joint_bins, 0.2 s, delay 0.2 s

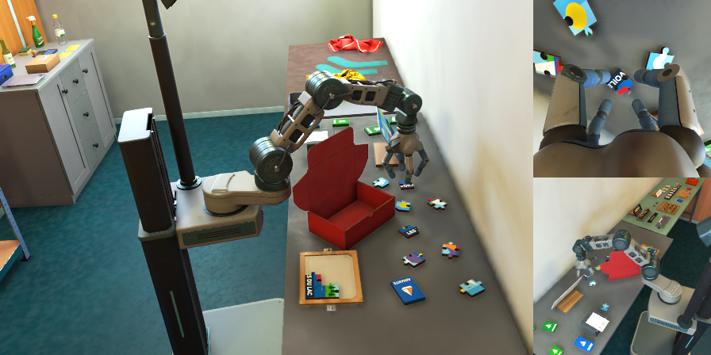R joints 20 -28 37 80 0 63 -73, 670 13 54, 0 0 -100, 15 99 0, 60, tips 0 -39 157, 40 0 158, 0 40 158, -40 0 158. Torso joints 576. Base. Camera 91 -1467 1022, 6 85 -52, 98 -14 -11

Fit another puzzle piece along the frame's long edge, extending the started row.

128 128 129 127 128 128 128 96 128 128 128 128 128 128 128 128 128 128 128 128 128 128 128 128
